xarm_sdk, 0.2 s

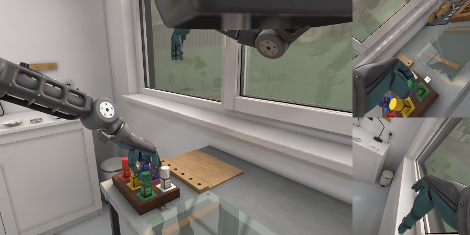R 672 -45 421, 0 0 -100, 100 1 0, 96, tips 15 -12 123, 21 106 124, 4 106 125, -13 107 122. L 272 178 95, 1 0 -100, -9 100 0, 14, tips 14 -34 123, 24 -59 124, 4 -67 126, -10 -42 57. Camera -325 234 432, 93 -25 -27, -26 -96 -3
right.set_servo_cartesian([671.6, -44.7, 420.6, -179.8, 0.1, 90.5])
right.set_gripper_position(850)
right.move_thumb(15.0, -12.0, 123.1)
right.move_index(21.1, 105.7, 124.2)
right.move_middle(4.0, 106.3, 125.3)
right.move_ring(-12.5, 106.7, 121.6)
left.set_servo_cartesian([272.5, 177.5, 95.2, 179.8, 0.5, -175.1])
left.set_gripper_position(123)
left.move_thumb(13.6, -34.1, 123.1)
left.move_index(23.7, -59.0, 123.6)
left.move_middle(4.3, -66.9, 126.2)
left.move_ring(-10.1, -41.7, 56.7)

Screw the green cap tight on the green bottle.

right.set_servo_cartesian([671.8, -44.6, 420.5, -179.8, 0.0, 90.4])
left.set_servo_cartesian([273.4, 175.9, 95.0, 179.8, -0.1, -196.5])
left.set_gripper_position(19)
left.move_thumb(11.2, -39.6, 122.2)
left.move_index(23.7, -62.3, 124.7)
left.move_middle(6.7, -57.3, 123.1)
left.move_ring(-10.1, -42.6, 55.7)
